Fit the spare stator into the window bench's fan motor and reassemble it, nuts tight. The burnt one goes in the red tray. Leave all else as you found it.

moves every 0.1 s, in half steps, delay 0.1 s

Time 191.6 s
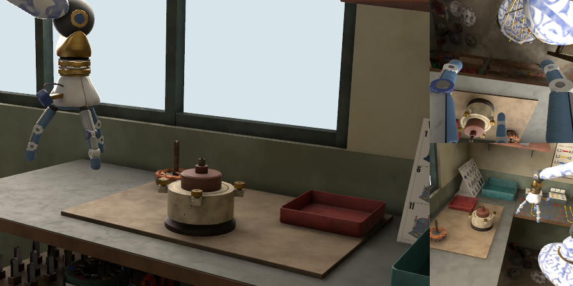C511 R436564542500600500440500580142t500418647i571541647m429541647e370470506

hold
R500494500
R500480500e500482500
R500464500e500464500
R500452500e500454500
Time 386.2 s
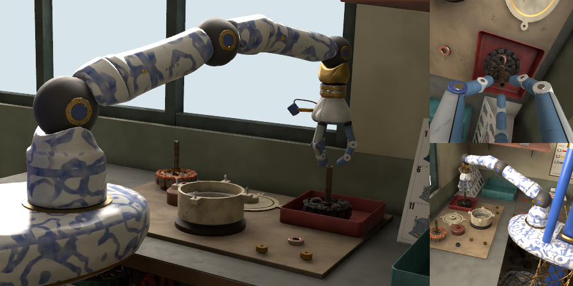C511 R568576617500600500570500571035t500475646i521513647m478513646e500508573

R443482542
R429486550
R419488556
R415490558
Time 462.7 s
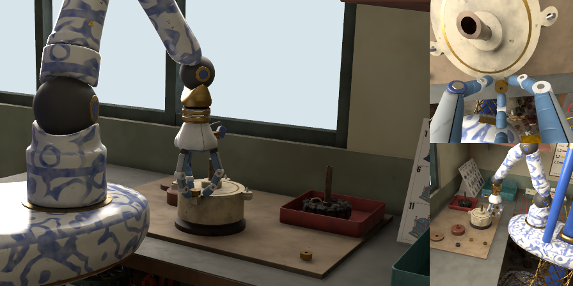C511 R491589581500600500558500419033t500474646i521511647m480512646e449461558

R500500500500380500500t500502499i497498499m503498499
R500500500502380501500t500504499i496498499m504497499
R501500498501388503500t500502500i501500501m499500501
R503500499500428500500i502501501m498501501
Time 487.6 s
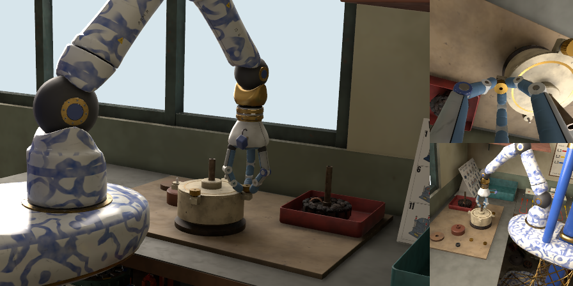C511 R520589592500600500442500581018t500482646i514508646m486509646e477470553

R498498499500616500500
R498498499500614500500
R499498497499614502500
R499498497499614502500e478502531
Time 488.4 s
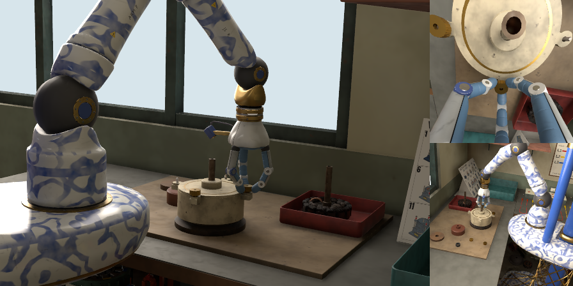C511 R520589592500600500588500548019t500483646i515509646m485510646e469471564

R497498496500614500500
R496500498500614500500
R496500498500614500500
R496498498499616502500i483491491m513487491
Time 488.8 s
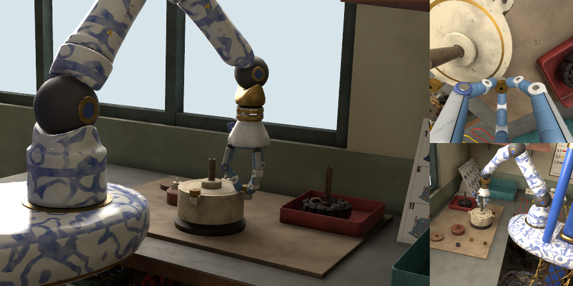C511 R520589592500600501594500467018t500483646i515508646m486509646e465472569

R496500498499616502500
R496500498498616499500
R496500498498616499500
R496500498500616500500
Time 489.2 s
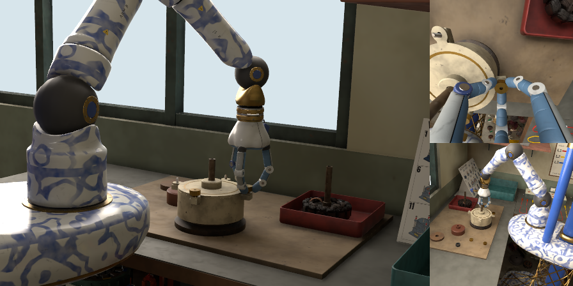C511 R520589592500600500537500407018t500482646i515508647m486509646e460474576

R498500499500614500500
R498500499500608500500
R497500501500568500500i483493491m512486491
hold
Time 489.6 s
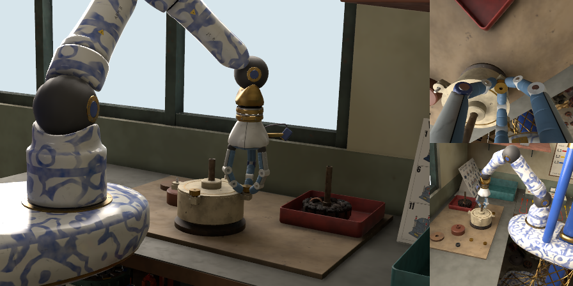C511 R520589592500600501460501408018t500482646i515507646m486509646e456477581

R498498499499504502500
hold
hold
R498500499500534500500t500515493i481493490m513484490e487510516
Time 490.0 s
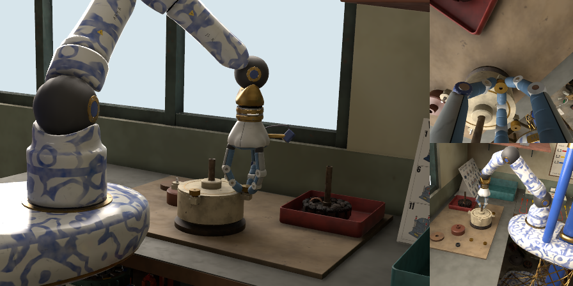C511 R520589592500600500456500410018t500482646i515507646m486509646e457477581

R497500501500570500500t500516492i480493489m514484489
R497498501498586499500i480493489m515484489
R500498500500584500500
R500500500500554500500
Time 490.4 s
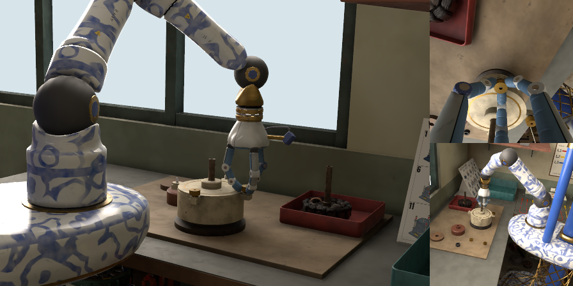C511 R520589592500600500419500441018t500482646i515506646m487509646e453481586

Ri478495489m513482489
hold
Ri477496489m512480489
Rt500512494i483497492m512488492
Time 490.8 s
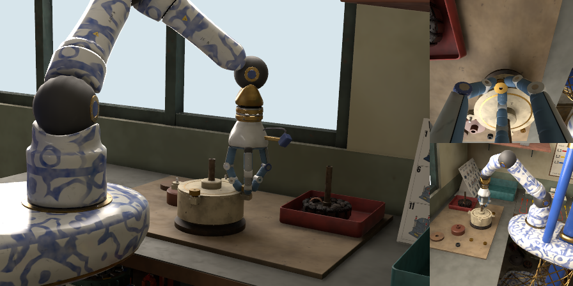C511 R520589592500600500411500454018t500482646i516506646m487510646e452482587

Rt500504499i494499498m504495498
R500498500500498500500t500499500i501500500m500501500
R500500500500496500500t500499500i501500500m499500500
R500500500500486500500t500498500i501501500m498500500
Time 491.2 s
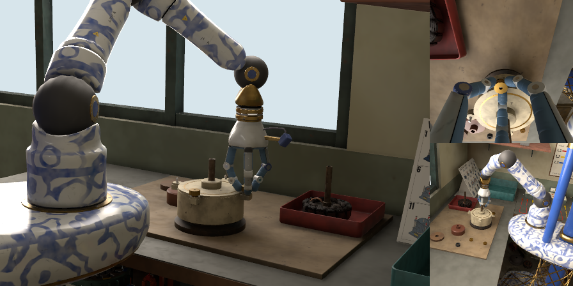C511 R520589592500600500412500453021t500480647i517506647m486511646e452482587

R500500500500446500500t500498500i502501500m498500500
R500500500500404500500t500496500i504503500m495502500
R501498498500384500500i504505499m494502500
R500498500500380500500t500498500i502504500m493502501
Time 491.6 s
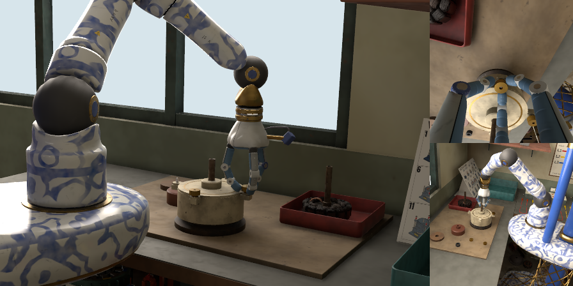C511 R520589592500600500444500417028t500477647i520508647m483512646e456478582

R500498500500380500500m497500501
R501500498500380500500m499500500
R500500500501380503500
R500500500499380502500
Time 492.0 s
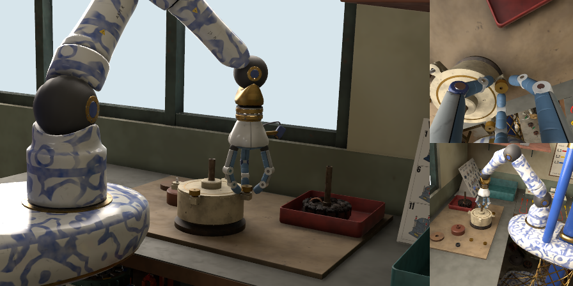C511 R520589592500600500528500404033t500476647i522512647m479512647e461474575

R500500500500378500500
R500498500500378500500
R501498498500380500500
R503500499502388501500
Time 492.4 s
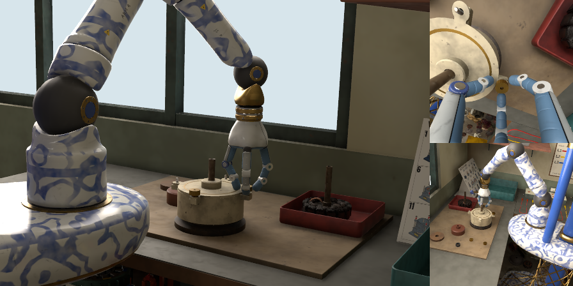C511 R520589592500600500592500461033t500476647i522512647m479512646e465471568

R500500500501428503500
R500498500500474500500
R499500502500496500500
hold
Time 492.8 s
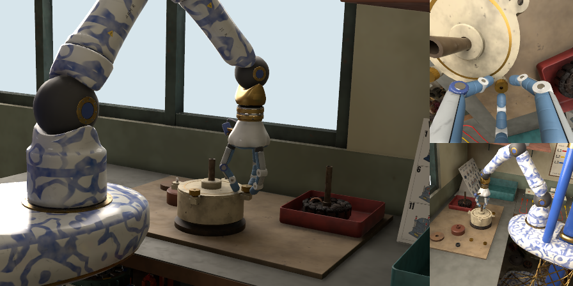C511 R520589592500600500600500503033t500476647i521512647m479512646e467471566

hold
hold
Rt500502500i498500500m501499500
R502500501500502500500t500506500i495498500m504498500
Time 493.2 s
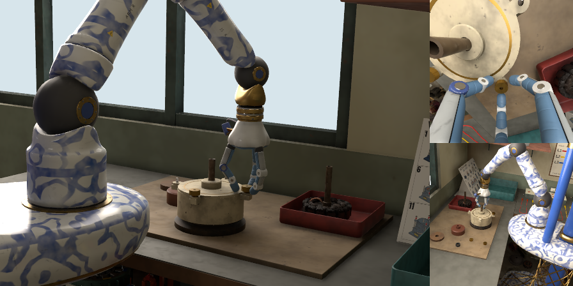C511 R520589592500600500600500503033t500476647i521512647m479512646e467471566

R502500501500504500500
R500500500500506500500t500506500i495497500m504498500
R500502500500508500500t500501500i495497500m504498501
R502502501500516500500t500500499i495497499m504498500
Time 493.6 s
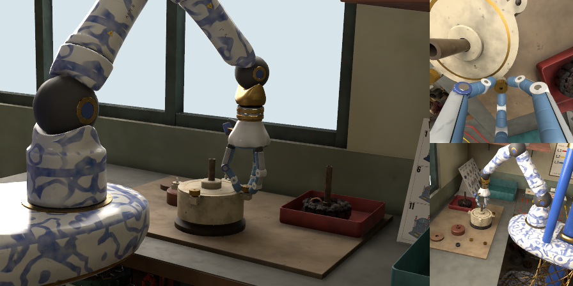C511 R520589592500600500600500500023t500481647i517509647m483510646e467471566

R502502501500542500500i499500499m504497500
R500502500500570500500t500507498i494497497m505497497e483506523
R500500500500582500500t500514495i486493493m513492493
R500500500498584499500t500519491i478489487m519486487
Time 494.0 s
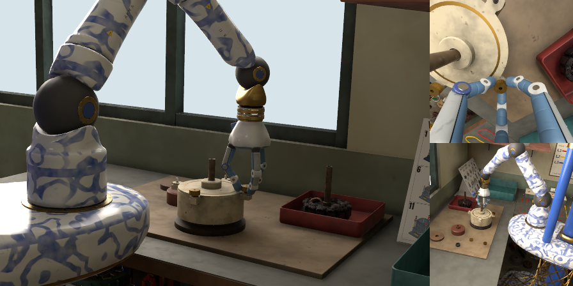C511 R520589592499600500593501464020t500482647i516508647m486511647e465472570

R500500500498584499500t500519491i477489486m519484486
R501500498501584498500t500516492i479493488m515483488
R501500498501584498500t500517491i476494487m514479487
R501500498498578499500i476497487m513477487
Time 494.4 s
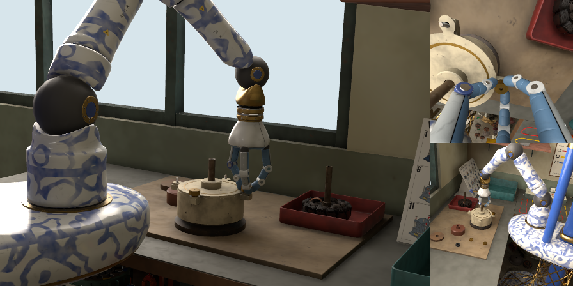C511 R521589592500600501556501417017t500483646i515502645m490515646e462474574

R501500498498550499500i475500488m511474487
R497498496500520500500i477503489m509471487
R495498497500504500500i478505490m508470487
R496498498t501516492i478506491m508469487
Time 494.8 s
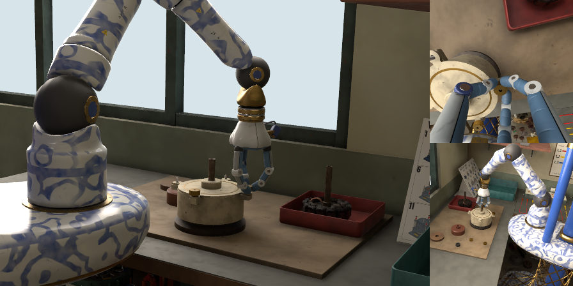C511 R521590592500600501529501404016t500484646i513499644m492516645e461475576

Rt500512494i483502493m508477490
Rt500504498i495501498m504494497
R495498497500498500500t500499500i501500500m499500500
R496498498500494500500t500499500m499500500
R496498498500488500500t500499500i500501499m497500500
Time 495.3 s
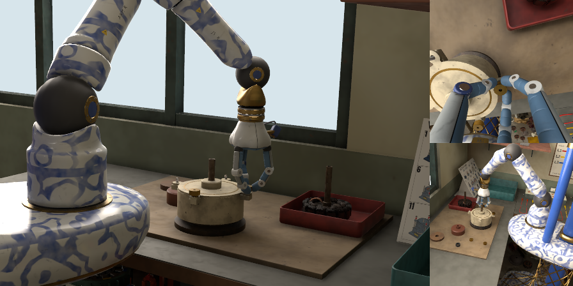C511 R521589592500600501529501404020t500482646i516499645m492518645e461474575

R496498498497474501500t500498499i500502499m497500500
R497498496497464501500t500495500i504506500m493500501
R499498497500474500500t500494500i506508500m492498501
Rt500497501i506509501m493496501
